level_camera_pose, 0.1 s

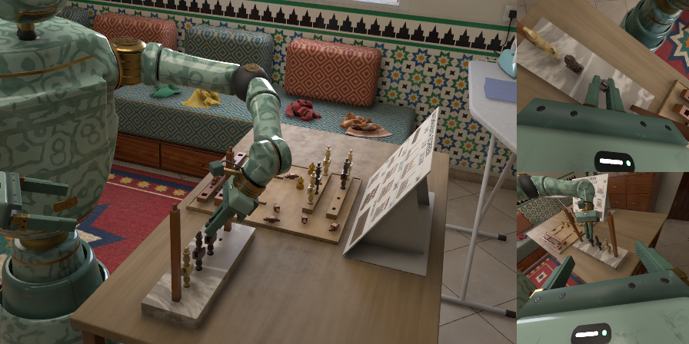R -304 488 777, 86 33 38, 40 0 -91, 110. L -67 651 978, -57 82 -4, -7 0 100, 13. Base. Camera 752, 3 46 89, 100 -6 0
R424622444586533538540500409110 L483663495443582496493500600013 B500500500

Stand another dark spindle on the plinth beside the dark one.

R424622444586533538540500408110 L483663495443582496493500600034
